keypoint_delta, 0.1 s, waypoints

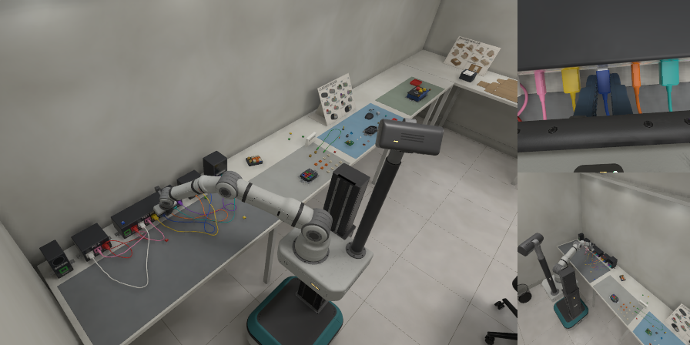R -437 1371 1186, -30 91 30, 70 0 71, 15. Base. Camera 1419, 4 66 75, 100 -6 0

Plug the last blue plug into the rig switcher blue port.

R492504507506497515486497494 B500500500
